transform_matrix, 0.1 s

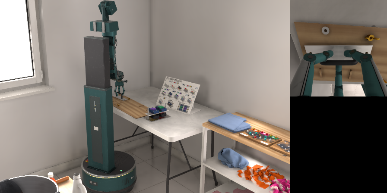R 445 152 54, 0 0 -100, -79 -61 0, 34, tips 0 -25 152, 22 13 153, -22 13 152. Base. Camera -2678 -1930 1288, 82 47 -32, 49 -87 0
matrix: 0.610 -0.793 -0.001 0.445 -0.793 -0.610 0.001 0.152 -0.002 0.000 -1.000 0.054; gripper: 0.034; thumb: 0.000 -0.025 0.152; index: 0.022 0.013 0.153; middle: -0.022 0.013 0.152
base: 0.000 0.000 0.000

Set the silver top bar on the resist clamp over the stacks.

matrix: 0.609 -0.793 0.002 0.446 -0.793 -0.609 0.003 0.152 -0.001 -0.003 -1.000 0.053; index: 0.022 0.013 0.152
